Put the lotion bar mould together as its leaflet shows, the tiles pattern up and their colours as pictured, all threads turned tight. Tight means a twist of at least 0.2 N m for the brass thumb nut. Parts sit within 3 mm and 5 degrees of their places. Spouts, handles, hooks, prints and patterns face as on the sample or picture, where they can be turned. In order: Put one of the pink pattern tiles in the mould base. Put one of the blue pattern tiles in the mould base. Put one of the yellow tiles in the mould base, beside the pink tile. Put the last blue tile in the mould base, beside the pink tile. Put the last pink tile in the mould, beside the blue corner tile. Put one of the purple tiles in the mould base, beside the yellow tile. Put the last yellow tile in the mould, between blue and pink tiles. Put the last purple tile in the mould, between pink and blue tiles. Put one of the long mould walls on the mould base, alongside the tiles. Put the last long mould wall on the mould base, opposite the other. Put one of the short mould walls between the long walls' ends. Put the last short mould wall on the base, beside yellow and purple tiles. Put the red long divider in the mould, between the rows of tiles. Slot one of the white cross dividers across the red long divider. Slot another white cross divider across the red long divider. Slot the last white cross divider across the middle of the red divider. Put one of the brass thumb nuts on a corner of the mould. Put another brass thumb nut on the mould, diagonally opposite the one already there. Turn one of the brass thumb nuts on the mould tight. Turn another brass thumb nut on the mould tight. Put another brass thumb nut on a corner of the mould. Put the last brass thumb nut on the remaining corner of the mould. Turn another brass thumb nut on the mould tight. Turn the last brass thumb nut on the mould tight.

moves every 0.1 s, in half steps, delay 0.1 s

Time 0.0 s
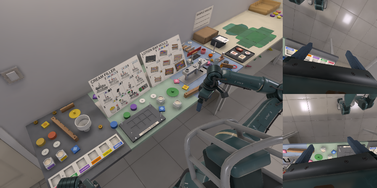C547 R573687401501600500435500424110e644646381 L433702289500600501435501424110e446658216

hold
R500502500
R500508502498502502500
R501516506497506503500e505528511
R500528510495508503500e505546521
R496540511493510506500e502562528
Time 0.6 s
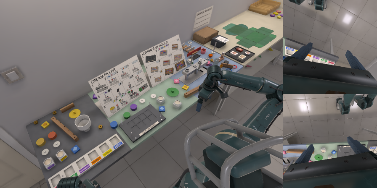C547 R573689402499600498432498426110e644652383 L433702289500600501435501424110e446658216

R487548507491510506500e497574533
R474554504491506504500e483582543
R461556501492504502500e470580548
R450554497e456574549
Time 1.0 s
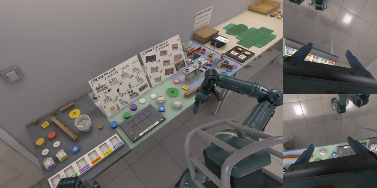C547 R569700403495600492428490431110e641669392 L433702289500600501435501424110e446658216

R440548491498498498500e442566550 Le502500500
R433540487502494498500e432552551
R431528487507492496500e428538545
R437520484509492494500e427526539
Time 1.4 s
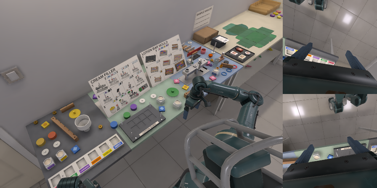C547 R556710401496600491430491429110e626681403 L433702289500600501435501424110e446658216

R445512484509492496500e431514530
R456508487510492498500e445506521
R470504493508494498500e464498514
R485500495e477498507
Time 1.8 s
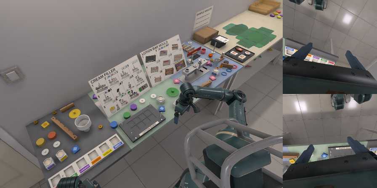C547 R544713398500600498434499425110e614683408 L433702289500600500435501424110e446658216

R496500499502500500500
R500500500
hold
hold
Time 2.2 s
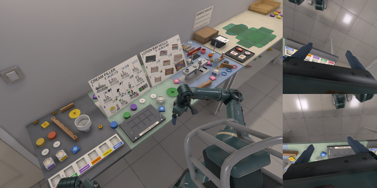C547 R543713398500600500434500424110e613683408 L433702289500600501435501424110e446658216

hold
B504497498
B509491494
B515484491
B521479488
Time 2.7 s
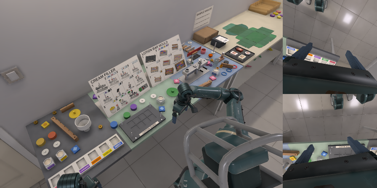C547 R545713403500600500433500426110e615683412 L432702296500600501434501425110e444658222

B525475485
B529471482
B532468481
B533466480
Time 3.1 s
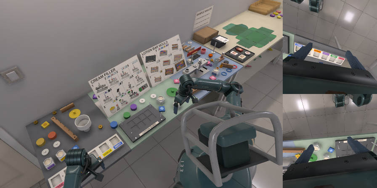C547 R550713422500600500429500429110e620683427 L432702321500600501430501429110e440658246

B534464479
B534465479
B533467480
B531469481
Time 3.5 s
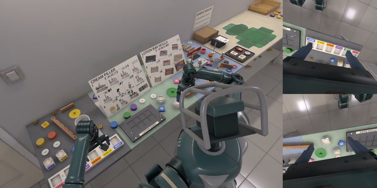C547 R558713444500600500425500434110e629683445 L434702351500600500425501434110e437658276

B528471483
B524475485
B519481488
B514487492
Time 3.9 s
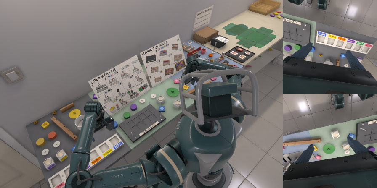C547 R565713460500600500422500437110e635683457 L437702373500600500422500437110e436658298

B509492495
hold
hold
hold
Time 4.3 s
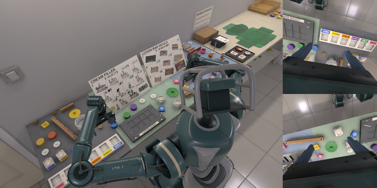C547 R566713462500600500421500438110e636683459 L437702376500600500422500438110e436658302

hold
hold
R500502500 L500502500
R500510500e500510500 L500510500e500510500
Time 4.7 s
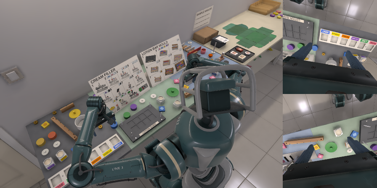C547 R566713462500600500421500438110e636683459 L437702376500600500422501438110e436658301

R500526500e500526500 L500526500e500526500
R500540500e500538500 L500540500e500538500
R500548500e502542500 L500550500e500544500
R500552500e502546498 L500552500e500546500
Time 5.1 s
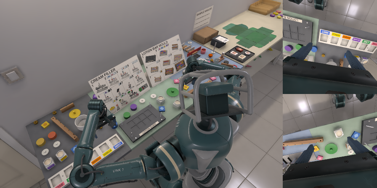C547 R566721462500600500421500438110e637690459 L437711376500600500422500438110e436666302

R500546500e502544500 L500544500e500544500
R500542500e500542500 L500540500e500544500
R500540500e500542500 L500540500e500544500
R500544500e500544500 L500546500e500544500
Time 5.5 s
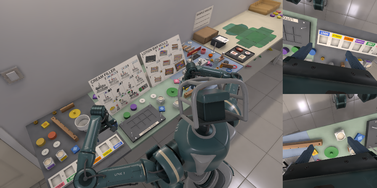C547 R566731462500600500421500438110e637700459 L437721376500600500422501438110e436676301

R500540500e498544500 L500540500e500542500
R500528500e497540503 L500528500e500536502
hold
R500502500 L500502500
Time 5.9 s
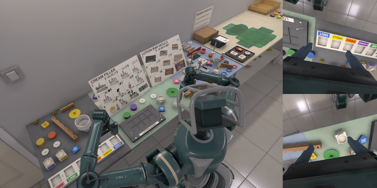C547 R566737462500600500421500438110e636708459 L437727376501600500422501438110e436683302

hold
hold
hold
R512502499500504500460 L510502506500502500460
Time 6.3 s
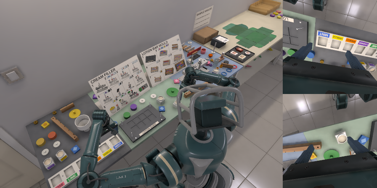C547 R566737462500600500421500438110e636708459 L437727376500600500422501438110e436683302

R527504500500512500460 L521504518500504500460
R548508503500520500460 L538506532500508500460
R569512505500528500460 L553508545500510500460
R585514505500536500467 L566510557500512500468
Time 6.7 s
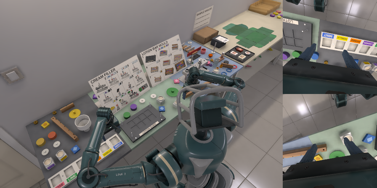C547 R576739463500600500413500450079e647705452 L445728383500600500418500442078e435680309

R597514504500542500500 L576514563500514500500e501474576
R600514506500542500500 L578512564500516500500e506472581
R597514511500542500500 L579512566502516500500e511476586
R588512525500542500500 L579512566502516500500e516482589
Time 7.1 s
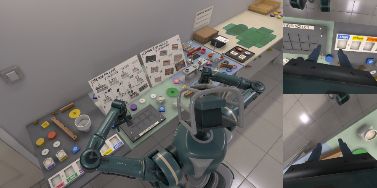C547 R597742465500600500402500480055e665694433 L462731398500600500412500452055e436675327

R579510541500544500500 L577512567500516500500e521486590
R565506559500542500500 L577512567500514498500e527488590
R554502574500542500500 L577512567502514498500
R550502583500542498500 L576514565502516500500
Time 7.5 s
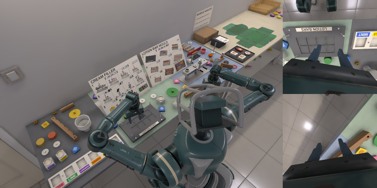C547 R612743477499600500401499514055e668691427 L479733413500600500407500463055e442672348

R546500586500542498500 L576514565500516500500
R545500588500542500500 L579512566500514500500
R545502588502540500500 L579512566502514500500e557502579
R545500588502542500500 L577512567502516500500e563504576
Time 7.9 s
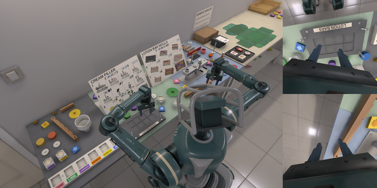C547 R623744497500600500410500545055e664695435 L497736428500600500404500474055e453673367

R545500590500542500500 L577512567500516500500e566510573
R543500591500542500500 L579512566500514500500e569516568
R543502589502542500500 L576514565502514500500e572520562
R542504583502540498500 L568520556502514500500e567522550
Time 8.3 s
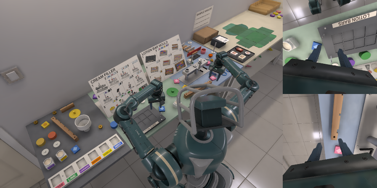C547 R633744517499600500430500571055e654702447 L514739443500600500401500485055e469676383

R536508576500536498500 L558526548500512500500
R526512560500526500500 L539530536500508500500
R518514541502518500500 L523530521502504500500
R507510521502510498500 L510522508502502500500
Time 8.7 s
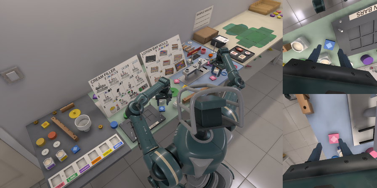C547 R640746530499600499447500585055e641706457 L523745451500600500400500492055e480681390

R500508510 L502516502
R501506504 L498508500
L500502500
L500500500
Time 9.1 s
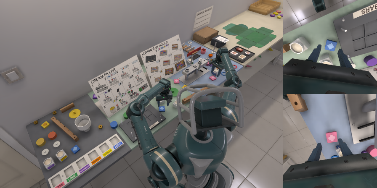C547 R640747532500600500448500586055e639706458 L524748451500600500400500492055e480683391

hold
R498500500
R498506502500502500500 L498506502
R497512503500504500500 L497512505500502500500
R497522505500504500500 L495522505
R497530507500506500500 L494530508500502500500
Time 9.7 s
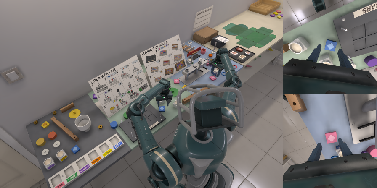C547 R640749532500600500450500587055e638707458 L523749452500600500400500493055e480684391

R497538507500506500500 L495536507
R497540505500506500500 L497538505500502498500
R498534502 L498534502
R498526502 L498528502
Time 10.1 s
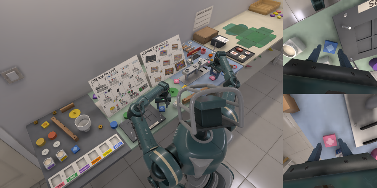C547 R639757533500600500454500589055e637709459 L522757453500600500400500494055e480689392

R500518500 L500518502
R500512500 L500510500
hold
hold
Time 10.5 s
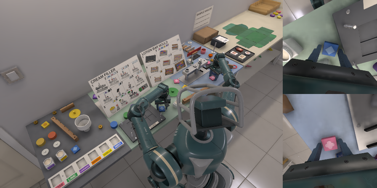C547 R639761533500600500454500589055e637710459 L522761453500600500400500494055e480691392

R500500500 L500500500
hold
R500500500500500500491 L500500500500500500491
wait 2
R500500500500500500491 L500500500500500500491
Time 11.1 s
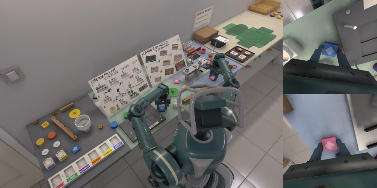C547 R639761534500600500454500589046e637710459 L522761453500600500400500494046e480691392

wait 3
R500500500500500500491 L500500500500500500491
hold
hold
R500490500 L500490500
R502476498 L502478498
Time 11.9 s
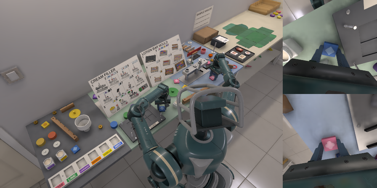C547 R639761534500600500454500589043e637710459 L522761453500600500400500494043e480690392

R502454491 L500460492
R498438484 L499444486
R492430473 L496434472
R481432463 L491434461e473448473
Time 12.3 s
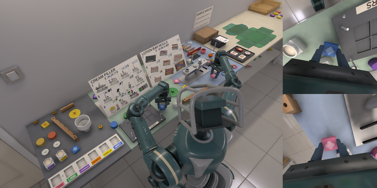C547 R639750531500600500454500589043e642707456 L522751451500600500400500494043e477684390

R461448456500498500500 L478448448500500502500e459452464
R442468452 L467464436e445464455
R425486450500498500500 L455482428
R416496447498496500500 L448494424
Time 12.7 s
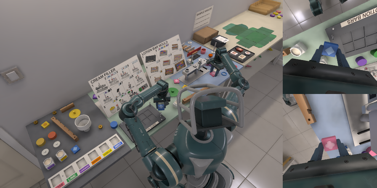C547 R629740521501600500453500588043e650704450 L517740438500600501400500494043e466675380

R412500446498496502500 L445500420
R410500447 L442502419
R410500449500498500500 L442502419e440490426
R408500449500496500500 L442502419e445492420
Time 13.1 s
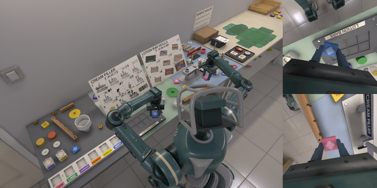C547 R610740508500600500451500587043e651704449 L505740420500600501400500494043e451673364

R410502447498496500500e483504514 L443500421e448498417
R410500447498496502500 L445500422e452504415
R410498449500496502500 L451500429e461506419
R410500447 L458502440e469508427
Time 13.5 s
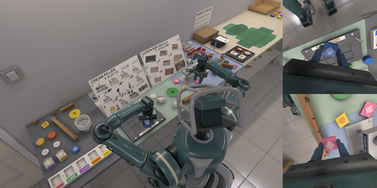C547 R590740496500600500448500586043e646706453 L493740402500600501400500494043e441673345

R410500447498498500500 L470500458
R412500448498496500500 L482500475
R412500448500496500500e446506531 L491500490
R412500446500496500500e445496529 L497500497
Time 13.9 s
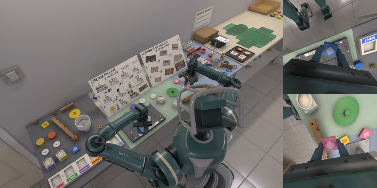C547 R570740484500600500446500584043e635709460 L487740394500600500400500494043e438675337

R410500447e439482530
R410500449500496500500e433480528
R412498448e428480525
R412500446500496502500e427472521
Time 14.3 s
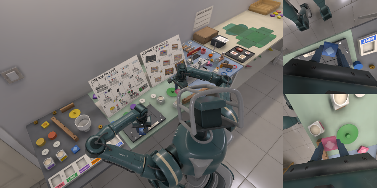C547 R550739472500600500444500583043e619705466 L487740394500600500400500494043e438674338

R410502447e422476518
R410498447498498502500e413484514
R412500446498496500500e407496507
R412500446500496500500e410482500
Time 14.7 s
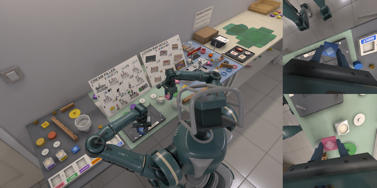C547 R530740460500600500442500582043e600702469 L487740394500600500400500494043e438675337

R412500446e408474494
R412498446500496502500e409482488
R409500445e405488481
R412500446500498502500
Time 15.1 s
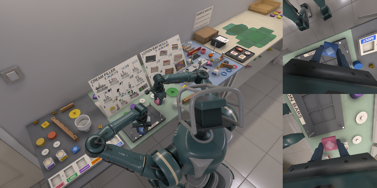C547 R511740448500600500440500580043e579697466 L487740394500600500400500494043e438675337

R414502448500496502500
R417506449
R431520458500498500500
R450536470500498500500
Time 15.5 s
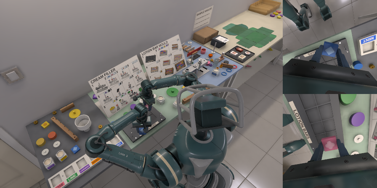C547 R492741436500600500438500579043e561697459 L487740394500600500400500494043e438675337

R469546482
R486546491
R495534497
R500520500
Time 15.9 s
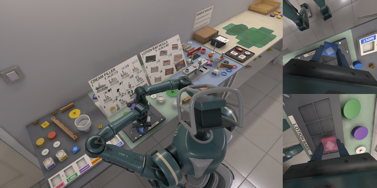C547 R486751432500600500438500578043e557701457 L487740394500600500400500494043e438675337

hold
hold
hold
hold
R500504500
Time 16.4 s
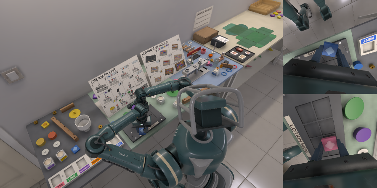C547 R486752433500600500438500578043e557702457 L487740394500600500400500494043e438675337

R500508502
R499514504500498500500
R499516504
R500518502
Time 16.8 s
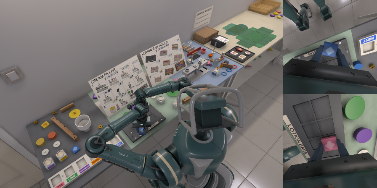C547 R486755433500600500437500578043e557703457 L487740394500600500400500494043e438675337

R500518500
R500514500
R500508500
hold
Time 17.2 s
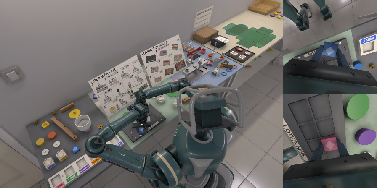C547 R486758433500600500437500578043e557705457 L487740394500600500400500494043e438675337

hold
R500502500500500500510
R500500500500500500505
hold
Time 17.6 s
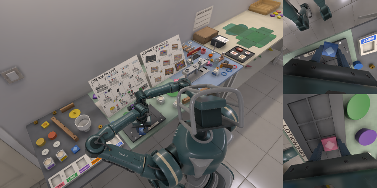C547 R486758433500600499437500578050e557705457 L487740394500600500400500494043e438675337

hold
hold
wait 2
R500490500500500500507
R500476500
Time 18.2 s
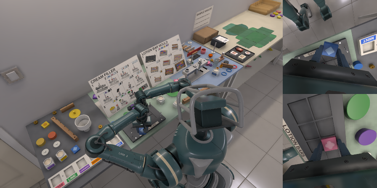C547 R486757433500600500437500578049e557704457 L487740394500600500400500494043e438675337

R502456502500502500500 L495500507500496500500
R508442506500508500500 L486500518500488500500
R522442517500520500500 L474500531500478500500
R537454528500534500500 L465500543502470500500
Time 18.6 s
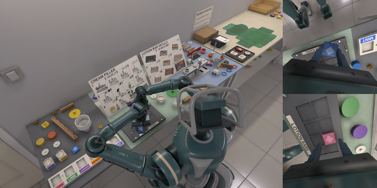C547 R488746435500600500443500582055e559699458 L484740397500600500401500485043e438675338

R553470545500550500500 L453502556500460500500e504500519
R568488554500562500500 L447502563500454500500e508496527
R575498561500568500500 L449506565500454502500
R578500562500572498500 L452514560500458502500
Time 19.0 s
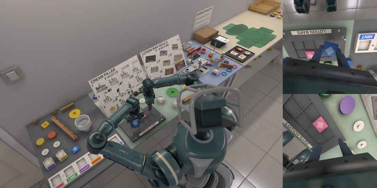C547 R503742447499600500485500599055e575697465 L472741411500600500412500453043e439676344

R578500562500572498500 L461526546502468500500
R578500562500572500500 L472538531502478500500
R578500562500574500500 L486542518500486502500
R578500562500572500500 L496538509
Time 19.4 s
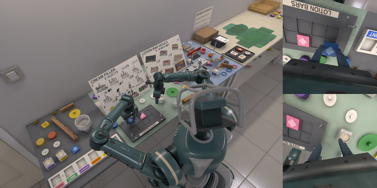C547 R520742461499600500540500592055e594698469 L466748418500600500422500438043e440680349

R580500564500572500500 L498528502
R578500562500572498500 L500514500502500500500
R578500562500572498500 L502506498
R578500562500572500500
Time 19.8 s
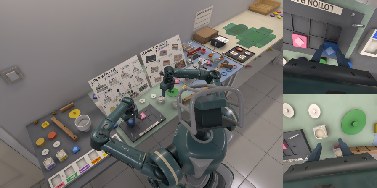C547 R537742475500600500583500556055e611699468 L466753418500600501422500437043e439682350

R580500562500574500500
R578500562500572500500
R578500562500572500500
R578500562500572498500
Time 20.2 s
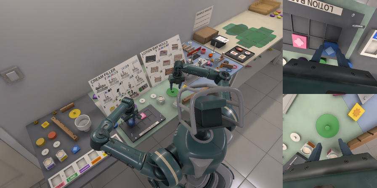C547 R555742489499600500600501502055e625700465 L466753418500600501422500437043e439682349

R577500560500570498500
R575502561502570500500
R568512554502562500500
R555522543500550500500
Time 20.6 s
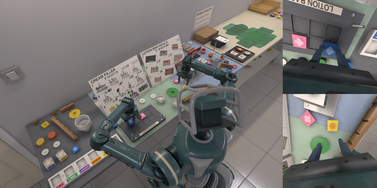C547 R571743502500600500588501452055e633700462 L466753418500600501422500437043e439682349

R535530529500534498500
R520534516500518498500
R508526506500506500500
R502516502
